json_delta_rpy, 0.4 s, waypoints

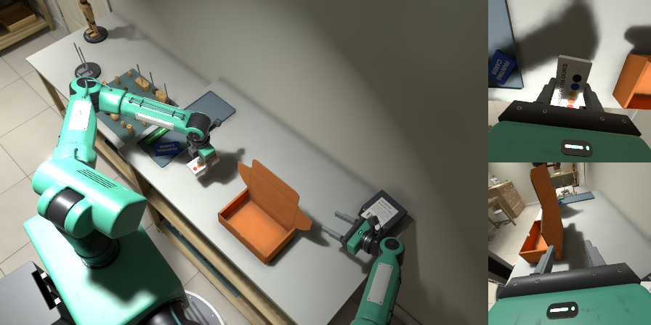R 671 -159 168, -15 93 -35, 99 15 -1, 60. L 493 317 123, 1 0 -100, 3 -100 0, 54. Base. Camera 88 -427 1380, 35 43 -83, 79 -62 0

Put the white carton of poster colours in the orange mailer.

{"right": {"position": {"x": 0.5, "y": -0.4, "z": -0.4}}, "left": {"position": {"x": -1.4, "y": -155.6, "z": -1.0}, "rotation": {"roll": 0.1, "pitch": 0.3, "yaw": 5.7}, "grip": 0.45}, "base": {"forward": 0.1, "left": 0.0, "turn_left": 0.0}}
